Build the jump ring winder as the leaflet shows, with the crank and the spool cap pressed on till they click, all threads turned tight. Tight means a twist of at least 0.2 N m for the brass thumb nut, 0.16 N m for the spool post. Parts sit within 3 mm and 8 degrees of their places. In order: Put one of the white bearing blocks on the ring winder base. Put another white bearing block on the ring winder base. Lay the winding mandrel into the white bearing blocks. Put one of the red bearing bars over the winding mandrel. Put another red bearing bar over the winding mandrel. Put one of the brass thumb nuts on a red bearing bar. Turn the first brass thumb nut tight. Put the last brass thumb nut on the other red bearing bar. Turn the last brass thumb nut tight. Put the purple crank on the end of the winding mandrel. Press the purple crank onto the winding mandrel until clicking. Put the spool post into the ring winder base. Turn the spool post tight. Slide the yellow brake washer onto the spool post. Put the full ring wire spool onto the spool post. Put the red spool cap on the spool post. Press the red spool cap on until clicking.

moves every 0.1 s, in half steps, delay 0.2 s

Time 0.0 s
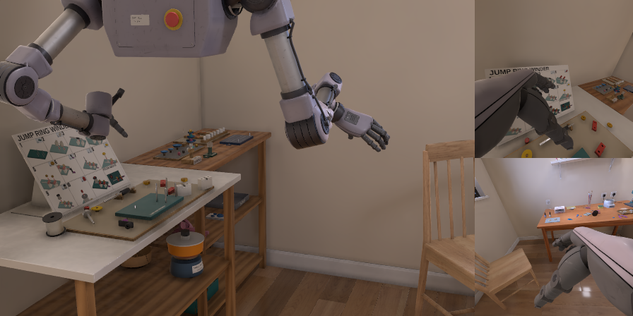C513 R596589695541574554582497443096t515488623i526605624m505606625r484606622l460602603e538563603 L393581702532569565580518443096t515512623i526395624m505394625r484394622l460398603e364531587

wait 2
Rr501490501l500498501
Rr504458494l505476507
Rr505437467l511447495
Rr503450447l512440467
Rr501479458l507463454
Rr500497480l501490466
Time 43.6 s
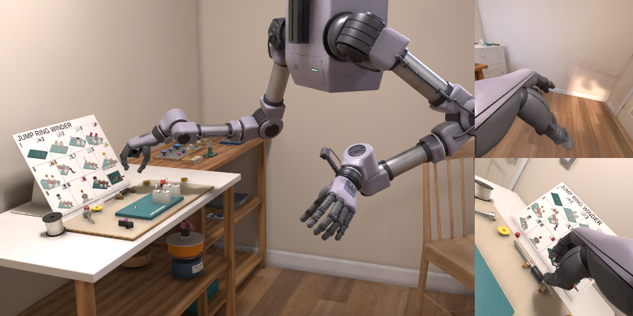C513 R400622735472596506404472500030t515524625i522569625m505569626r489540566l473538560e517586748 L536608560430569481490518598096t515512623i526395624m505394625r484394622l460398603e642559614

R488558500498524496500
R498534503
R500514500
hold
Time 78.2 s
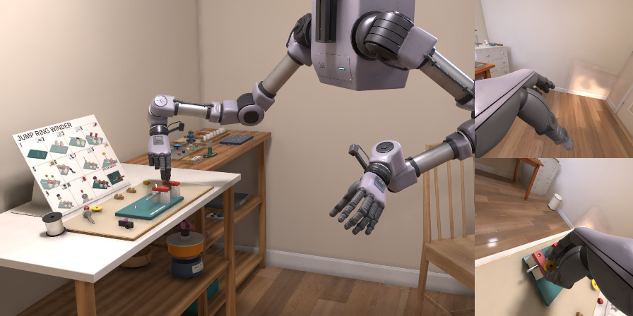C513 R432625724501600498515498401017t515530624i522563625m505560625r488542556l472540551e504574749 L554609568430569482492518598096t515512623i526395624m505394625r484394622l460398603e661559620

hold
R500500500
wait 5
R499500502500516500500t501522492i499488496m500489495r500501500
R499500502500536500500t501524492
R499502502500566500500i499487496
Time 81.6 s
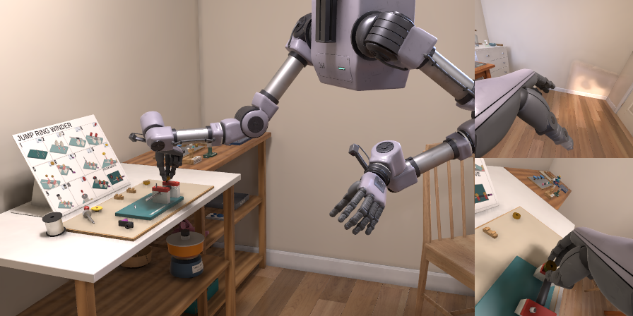C513 R432626724499600502536499593016t513529624i522562625m505560625r488543556l472540551e504577709 L554608568430569482492518598096t515512623i526395624m505394625r484394622l460398603e661559620

hold
R499500502500498500500t505521493i499490496m500491496
R497500501499496497500t502509498i500496499m500496499
R497500501499490497500t499500500i500501500m500501500
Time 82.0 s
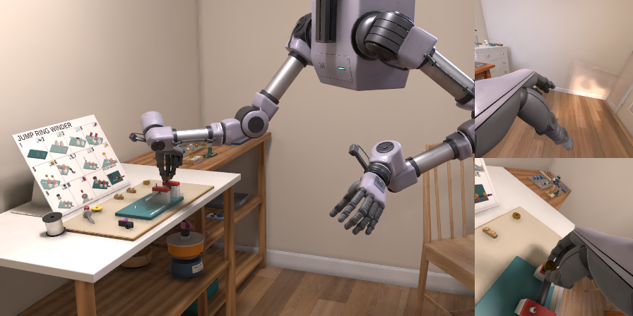C513 R432626724499600502536499593016t514529624i522562625m505559625r488543556l472540551e505577709 L554608568430569482492518598096t515512623i526395624m505394625r484394622l460398603e661559620

R497500501501478498500t499499500
R497500501500442500500
R497498501498406499500t501500500i500501500m500501500
R500498500498390499500t501498500i500502500m500501500
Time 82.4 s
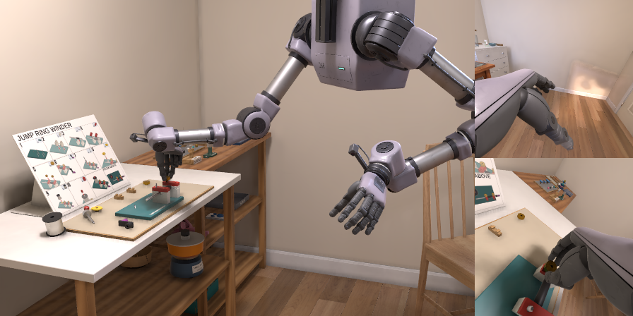C513 R432626724499600502524498597020t514527624i522563625m505561625r488543556l472540551e506578709 L554609568430569482492518598096t515512623i526395624m505394625r484394622l460398603e661559620

R498498499498386499500t500495500i501506500m500507500r500499502l500499502
R498498499500384500500t500495500m500509499r500498505l501498505
R500500500500386500500t500498500m500507499r500497507l501497505
R501502498500384500500t501501500m500502500r500498506l500498505
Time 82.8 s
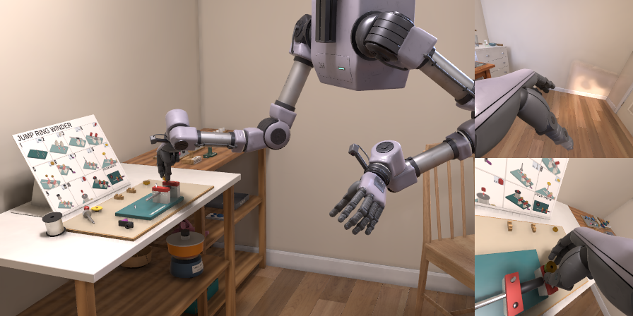C513 R432625724500600500449500586028t514524624i522567625m505566625r488543557l472540552e522588715 L554608568430569482492517598096t515512623i526395624m505394625r484394622l460398603e661559620

R500500500500386500500r500499505l500500504
R500500500497384501500l500500503
R502500501497386501500
R503500499498384499500l500500501
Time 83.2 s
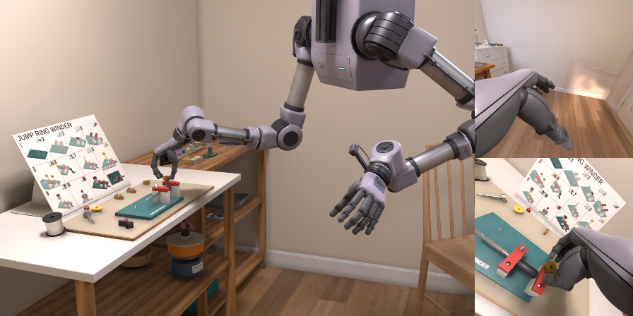C513 R432625724500600501402500522031t515524624i523570625m505570625r489540565l473538558e534592730 L554608568430569482492517598096t515512623i526395624m505394625r484394622l460398603e661559620

R503500499498384499500
R500500500498384499500
R501500503498386499500
R499500502498384496500
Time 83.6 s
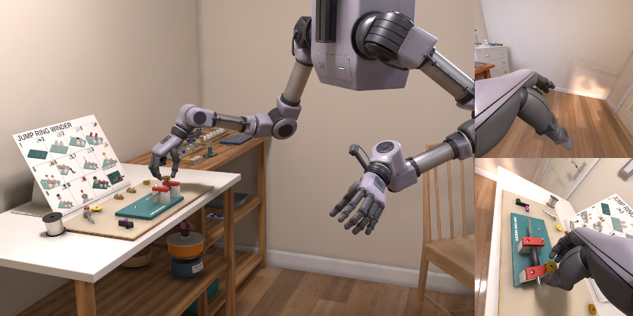C513 R432625724499600501418500443031t515524624i523570625m505570625r489540566l473538559e531587752 L554608568430569482492517598096t515512623i526395624m505394625r484394622l460398603e661559620

R499498502498384496500
R500498500498384496500
R502500501499384497500
R502502501499384497500
